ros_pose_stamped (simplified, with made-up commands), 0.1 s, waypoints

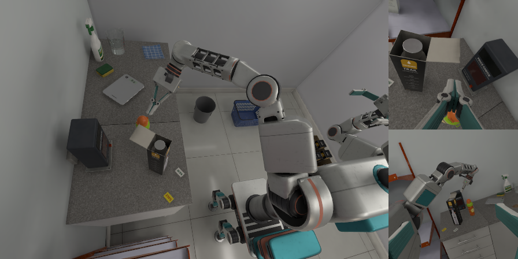R 326 -123 531, 12 99 -7, 99 -13 -9, 144. L 481 715 335, -50 51 -70, 59 79 15, 0. Camera 40 734 977, 45 -25 -86, -18 -96 19
right_pose: {position: {x: 0.3263, y: -0.1230, z: 0.5312}, orientation: {x: -0.569, y: -0.458, z: -0.490, w: 0.476}}
right_gripper: {position: 0.1439}
left_pose: {position: {x: 0.4815, y: 0.7153, z: 0.3354}, orientation: {x: -0.265, y: -0.884, z: -0.186, w: 0.336}}
left_gripper: {position: 0.0000}

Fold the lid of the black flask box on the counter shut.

left_pose: {position: {x: 0.4381, y: 0.7539, z: 0.2854}, orientation: {x: -0.269, y: -0.882, z: -0.189, w: 0.337}}
